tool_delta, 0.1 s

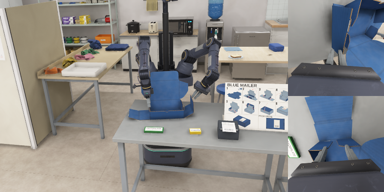R -1 823 1799, 10 99 -1, 2 0 100, 59. L 332 801 1839, -50 82 29, -85 -53 1, 13. Base. Camera 912, -2 39 92, 100 5 0

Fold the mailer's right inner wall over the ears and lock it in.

R500500505500500500501 L503524505500489500540 B500500500
